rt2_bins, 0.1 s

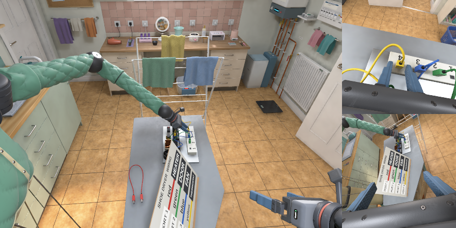R 889 -224 1359, -18 75 -64, 95 -4 -31, 110. L 878 514 911, 68 -12 -72, -17 -99 0, 30. Base. Camera 582 -429 1837, 15 76 -63, 98 -19 1

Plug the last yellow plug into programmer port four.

0 128 128 128 128 128 128 0 124 129 132 128 128 128 186 128 128 128
